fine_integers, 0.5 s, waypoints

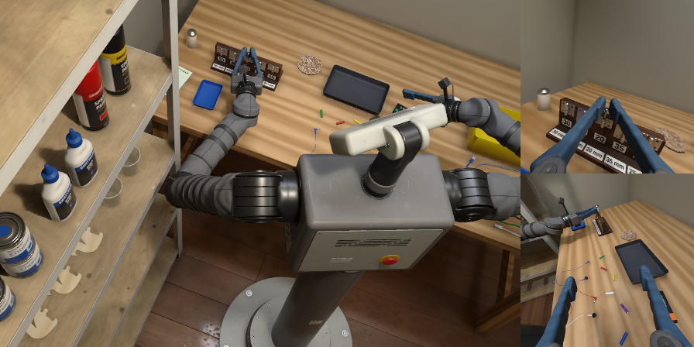R 474 -249 168, 47 69 -55, 82 -57 -2, 124. L 732 194 115, 99 -10 -2, -10 -99 4, 7. Camera -526 396 1495, 50 -13 -86, -7 -99 11
47391,-24910,16800,-21578,-11120,-11466,12400,73169,19444,11492,21752,-603,21249,724

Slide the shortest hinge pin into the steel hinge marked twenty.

47393,-24916,16805,-21579,-11121,-11466,12400,73169,19444,10692,21816,-660,21253,797
